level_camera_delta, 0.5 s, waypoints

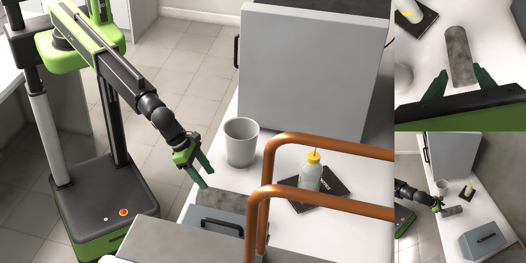R 0 1178 1129, 50 85 -16, -32 0 -95, 60. Camera 2310, -2 65 76, 100 3 0

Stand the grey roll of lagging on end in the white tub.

R500503499501500502550
